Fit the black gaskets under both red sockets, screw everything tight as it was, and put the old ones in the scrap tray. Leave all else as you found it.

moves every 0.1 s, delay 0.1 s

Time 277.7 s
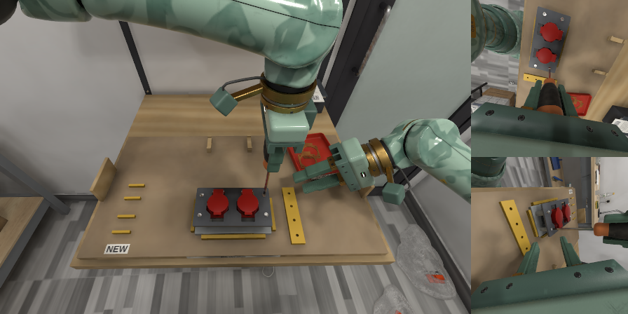C549 R531596315418557499443418499042e620577259 L514575312500600500486500599031e444503301 E500550

L499499500500439499500
L500499500500439500500e507486490
L500499500500439500500e503496497
L500499500500439500500e499501501
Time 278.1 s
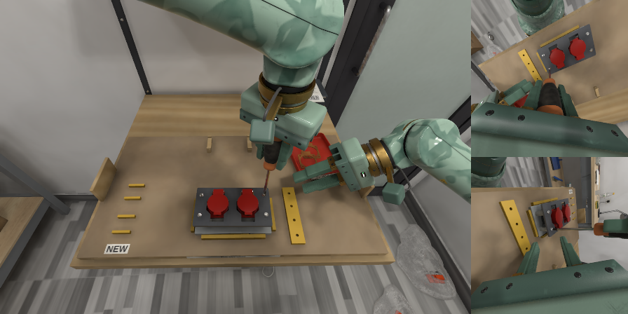C549 R531595315418557499443418499042e620576259 L514574312500600500409500541031e448494296 E500550

L499501499500440499500e500500500
L500503499501444499500e501500500
L500505499501464500500e500505503
L500506499500489500500e498509506
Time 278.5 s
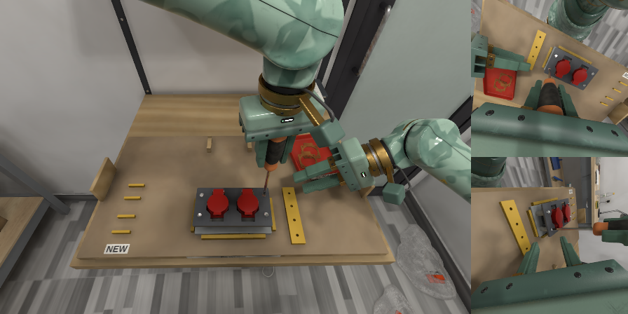C549 R531595315418557499443418499042e620576259 L514576312500600501408501461031e448495296 E500550

L500505500500521500500
L500504500499545500500
L500504500499557500500
L500504500499561500500
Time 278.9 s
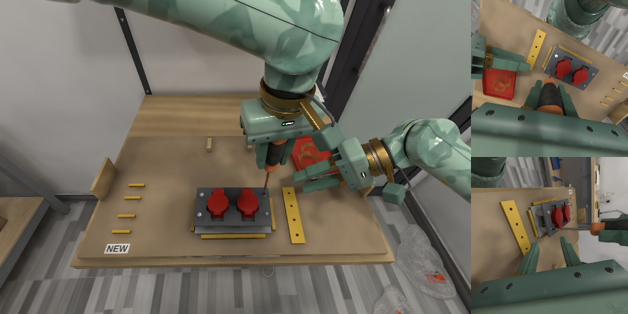C549 R531595315418557499443418499042e620577259 L514576312500600500400500497031e445502300 E500550

L500504499499563500500
L500504499499562500500
L500504499499562500500
L500504500499562500500
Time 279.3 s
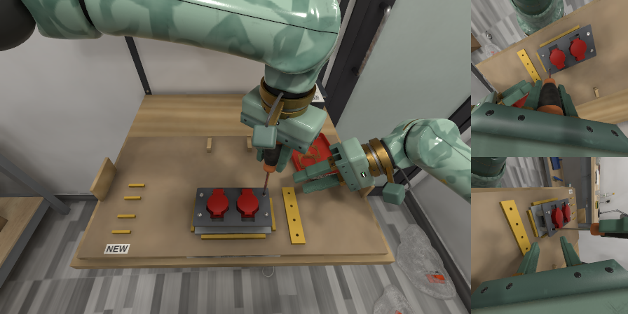C549 R531595315418557499443418499042e620576259 L514576312500600501427499568031e443510304 E500550

L500504500499562500500
L500504500499562500500
L500504499499563500500
L500504499499563500500
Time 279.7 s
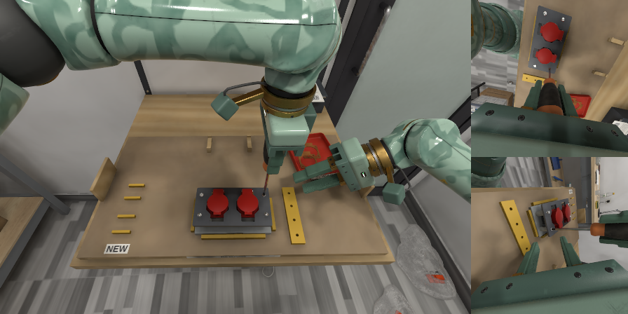C549 R531595315418557499443418499042e620576259 L514576312499600500507500600031e442521307 E500550

L500504499499562500500
L500504500499562500500
L500504500498563500500
L500503499499562500500
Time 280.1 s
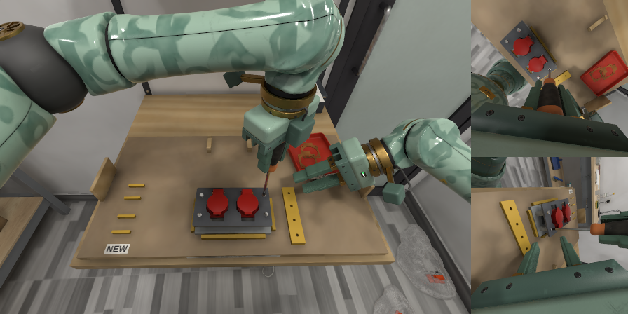C549 R531595315418557499443418499042e620576259 L514576312499600501582500557031e442531308 E500550

L500503499499562500500e505531499
L500503499499563500500
L500503499499563500500e502518499
L500503500499563499500e499509500
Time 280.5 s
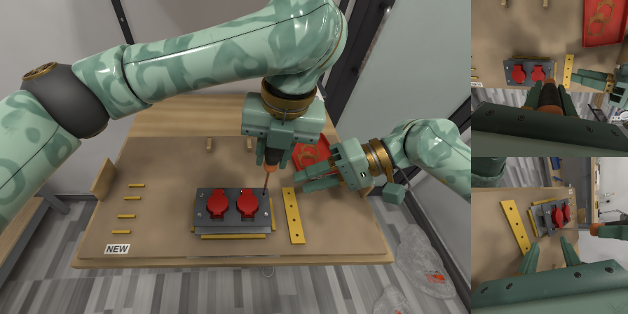C549 R531596315418557499443418499042e619577259 L514576313499600501592501461030e445542308 E500550

L500503500498562500500e499505500
L500503500499558500500e500507499
L500503499499538500500
L500503499499515499500
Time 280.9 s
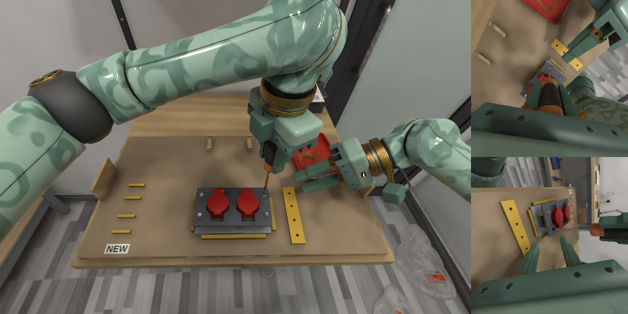C549 R531595315418557499443418499042e620576259 L514576313499600501540501408030e445542308 E500550

hold
hold
L501498499500497500500
L501494499500491500500
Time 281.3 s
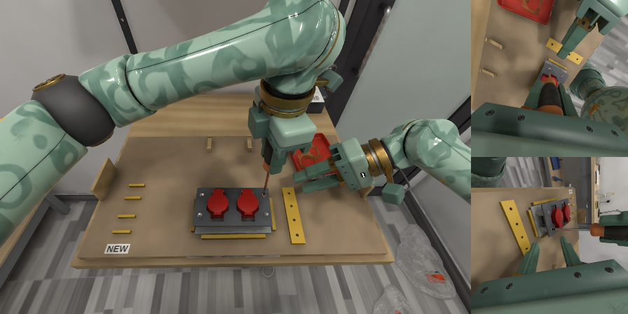C549 R531596315418557499443418499042e620577259 L514576313500600501528501404030e445543308 E500550

L500494499500476499500
L499497499500460499500
L499498500500448500500
L500499500500443500500
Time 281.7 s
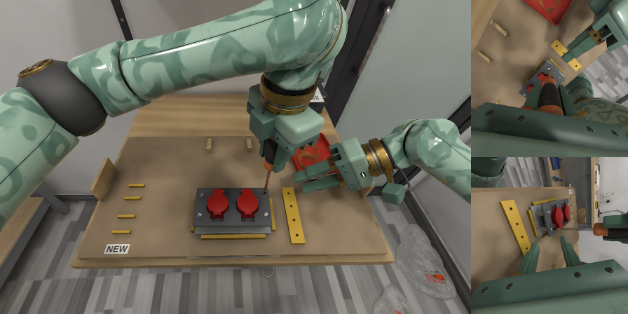C549 R531596315418557499443418499042e620577259 L514575312500600500559500419031e444538308 E500550

L500499500500440499500e495475499
L499499500500440499500
L499499500500439500500
L500499499500439500500
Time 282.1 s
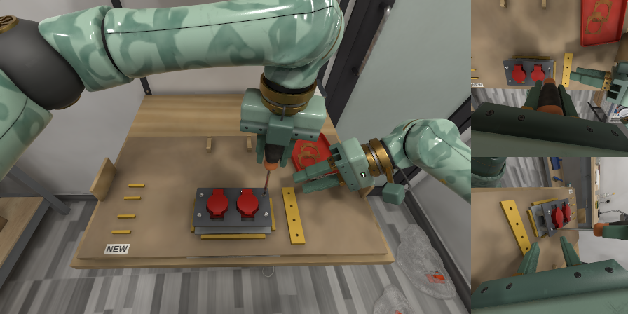C549 R531596315418557499443418499042e620577259 L514575312500600499600500503031e441524307 E500550

L501499499501439500500
L500499499500440500500
L499499499500439499500
L499499500500439499500
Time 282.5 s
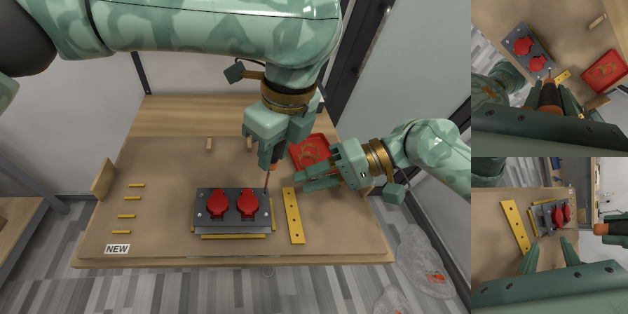C549 R531596315418557499443418499042e620577259 L514575312500600499569501573031e442515305 E500550

L500499500500439500500
L500499499500439500500
L500499499500440500500
L499499499500439499500
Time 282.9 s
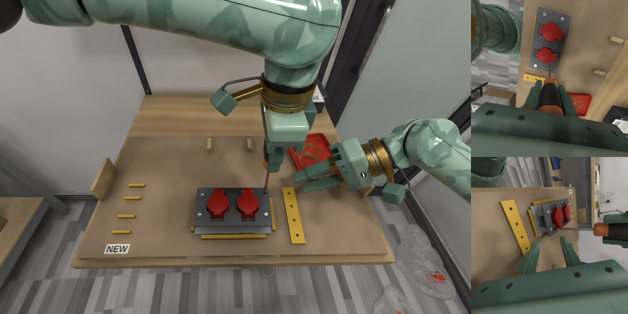C549 R531596315418557499443418499042e619577259 L514575312500600500475501597030e444502300 E500550

L500499500501440499500
L500499500500439500500e509481487
L500499499500439500500e506492494
L499499499500439500500e501497498
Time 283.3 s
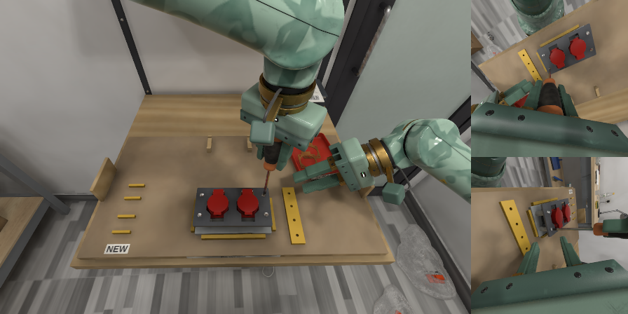C549 R531595315418557499443418499042e620577259 L514575312501600500414501552030e447495296 E500550

L499501500500440499500e500500500
L500503499500443499500e500503502
L500505499500464500500
L500506500500490500500
